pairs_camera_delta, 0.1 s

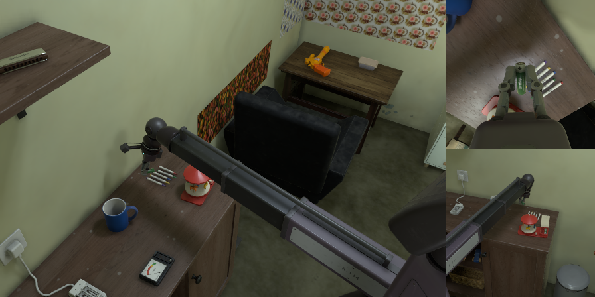R -289 80 1453, -32 76 56, -35 -64 68, 13. Camera 1163, 5 -74 -67

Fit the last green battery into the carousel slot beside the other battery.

position x=+1 y=-16 z=-14 rotation rx=+0.3 ry=+0.4 rz=-0.5 grip=-13
